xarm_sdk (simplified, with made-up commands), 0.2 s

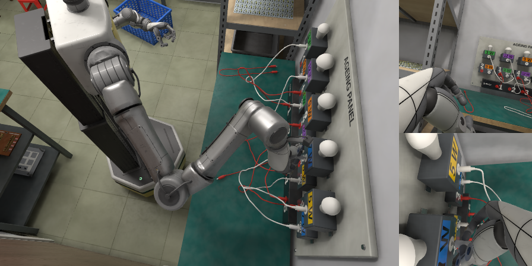R 520 -644 1134, 80 7 -59, -47 -53 -70, 0, tips 18 38 122, 21 60 123, 7 48 68, -11 47 60. L 360 186 940, 17 -84 -52, -90 8 -42, 11, tips 17 -32 122, 18 -70 124, 7 -47 80, -11 -44 71. Base. Camera 142 -787 1868, 15 42 -90, 92 -38 -2
right.set_servo_cartesian([520.3, -643.5, 1133.9, -130.1, -23.5, -66.8])
right.set_gripper_position(0)
right.move_thumb(17.7, 38.3, 122.0)
right.move_index(20.7, 60.4, 123.3)
right.move_middle(7.3, 48.2, 67.9)
right.move_ring(-10.6, 46.9, 60.0)
left.set_servo_cartesian([359.7, 185.9, 939.8, -140.7, -47.9, -126.3])
left.set_gripper_position(89)
left.move_thumb(16.5, -31.6, 122.2)
left.move_index(17.8, -70.2, 123.9)
left.move_middle(7.1, -47.1, 79.6)
left.move_ring(-10.8, -43.9, 70.9)
base.move(0.0, 0.0, 0.0)

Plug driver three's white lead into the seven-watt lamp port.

right.set_servo_cartesian([521.0, -644.1, 1133.6, -130.1, -23.4, -66.8])
right.set_gripper_position(5)
right.move_thumb(23.6, 73.2, 102.5)
right.move_index(27.5, 28.6, 98.3)
right.move_middle(7.3, 47.7, 68.3)
right.move_ring(-10.6, 45.9, 61.4)
left.set_servo_cartesian([359.8, 185.8, 939.8, -140.6, -47.9, -126.4])
left.set_gripper_position(91)
left.move_thumb(16.1, -31.8, 122.2)
left.move_index(17.9, -70.5, 123.0)
left.move_middle(7.1, -47.2, 79.8)
left.move_ring(-10.8, -44.0, 70.8)
